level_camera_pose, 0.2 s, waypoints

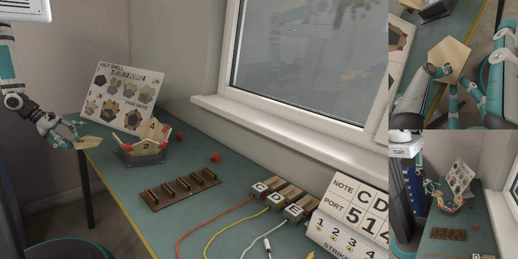R -480 481 901, 75 66 4, -66 75 -4, 28, tips 0 -22 147, 110 -36 132, 13 18 147, -13 18 147, -112 -36 130. Base. Camera 486, 3 40 92, 100 -7 0
R380620475575566504434575496028t500500500i500500500m500500500r500500500l500500500 B500500500

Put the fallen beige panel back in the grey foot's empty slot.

R380620475575566504434575496020t500505500i503499497m497496500r502496500l499500499
